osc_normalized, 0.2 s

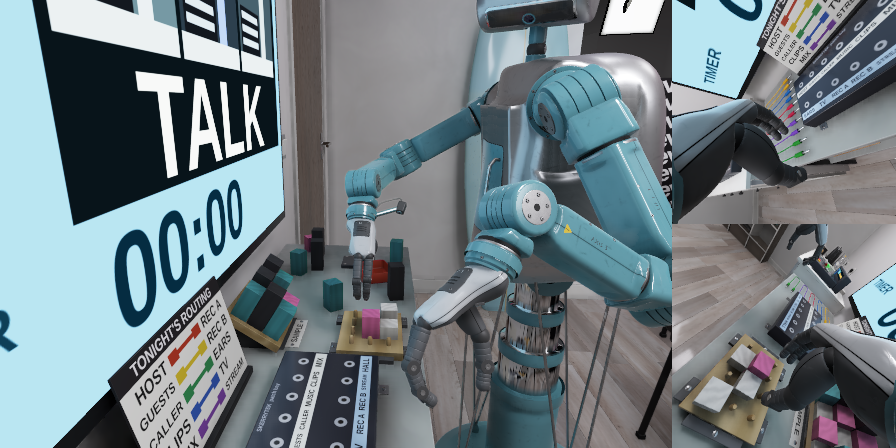R 394 153 114, 0 -1 -100, 4 100 -1, 59, tips 15 10 124, 21 84 125, 4 85 125. L 266 542 165, -14 32 -94, -92 -40 0, 58, tips 15 -10 124, 21 -83 125, 4 -84 125. Base. Camera 344 987 482, 13 -95 -27, -99 -13 -1

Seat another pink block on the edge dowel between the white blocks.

[0.103, -0.253, 0.036, -0.004, -0.034, -0.093, -0.24, 0.000, 0.000, 0.000, 0.000, 0.000, 0.000, 0.000, 0.000, 0.000, 0.000, 0.000, 0.000, 0.000, 0.000, 0.000, -0.21, 0.000, 0.000, 0.000, 0.000, 0.000, 0.000, 0.000, 0.000, 0.000, 0.000, 0.000, 0.000]
